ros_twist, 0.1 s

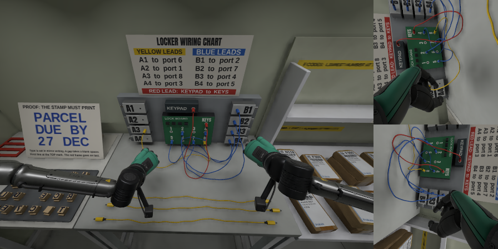R 450 -261 196, 51 -57 -65, 76 65 3, 12, tips 15 28 124, 15 66 125, 7 43 74, -10 40 66, -22 39 59. L 465 173 127, 55 53 -64, -71 71 -3, 12, tips 15 -28 125, 16 -66 126, 6 -44 74, -10 -41 66, -21 -39 59. Base. Head 0 36. Camera 111 0 610, 78 0 -63, 0 -100 0

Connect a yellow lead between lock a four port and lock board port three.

right_twist: {linear: {x: -0.102, y: -0.058, z: -0.113}, angular: {x: -0.01, y: 0.04, z: -0.72}}
right_gripper: {position: 0.012}
right_thumb: {thumb_x: 0.000, thumb_y: 0.000, thumb_z: 0.000}
right_index: {index_x: 0.000, index_y: 0.000, index_z: 0.000}
right_middle: {middle_x: 0.000, middle_y: 0.000, middle_z: 0.000}
right_ring: {ring_x: 0.000, ring_y: 0.000, ring_z: 0.000}
right_little: {little_x: 0.000, little_y: 0.000, little_z: 0.000}
left_twist: {linear: {x: -0.080, y: 0.185, z: -0.024}, angular: {x: 0.07, y: -0.04, z: 0.72}}
left_gripper: {position: 0.012}
left_thumb: {thumb_x: 0.000, thumb_y: 0.000, thumb_z: 0.000}
left_index: {index_x: 0.000, index_y: 0.000, index_z: 0.000}
left_middle: {middle_x: 0.000, middle_y: 0.000, middle_z: 0.000}
left_ring: {ring_x: 0.000, ring_y: 0.000, ring_z: 0.000}
left_little: {little_x: 0.000, little_y: 0.000, little_z: 0.000}
cmd_vel: {linear: {x: 0.000, y: 0.000}, angular: {z: 0.00}}
head: {pan: 0.00, tilt: 0.00}
